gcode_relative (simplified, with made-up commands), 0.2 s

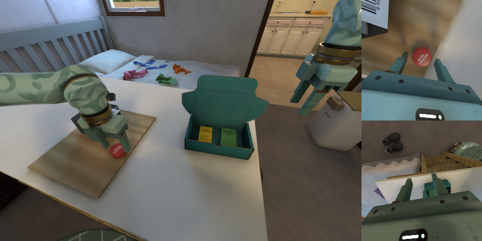R 630 -251 158, -1 0 -100, -100 -2 1, 50. L 442 272 43, 0 0 -100, 3 -100 0, 69. Base. Head 14 42. Camera 241 -1 390, 71 20 -67, 25 -97 -2

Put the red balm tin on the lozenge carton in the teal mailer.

T2 G91 G1 X0.4 Y0.2 Z-13.4 A0.1 B0.1 C0.2 S64.6
